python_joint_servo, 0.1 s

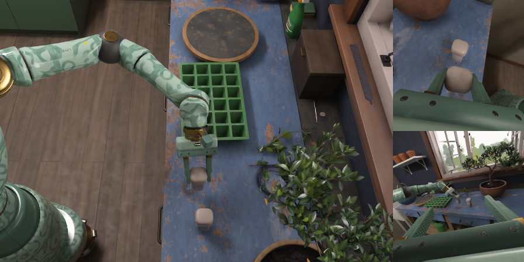R joints 43 29 -31 137 -133 59 -10, 400 3 1224, 35 93 -7, 93 -36 -2, 110. L joints 58 77 -61 74 -74 61 -76, 532 504 999, 54 -43 -72, -62 -78 0, 48. Torso joints 365. Camera 810 151 1995, -34 40 -85, 71 70 4
right.servo_j([0.742, 0.512, -0.535, 2.392, -2.322, 1.034, -0.179])
right.gripper.move(0.110)
left.servo_j([1.011, 1.348, -1.060, 1.289, -1.298, 1.058, -1.326])
left.gripper.move(0.048)
torso.move(0.365)

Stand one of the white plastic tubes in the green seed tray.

right.servo_j([0.743, 0.512, -0.536, 2.392, -2.324, 1.036, -0.178])
left.servo_j([1.011, 1.468, -1.047, 1.402, -1.315, 0.980, -1.105])
left.gripper.move(0.037)
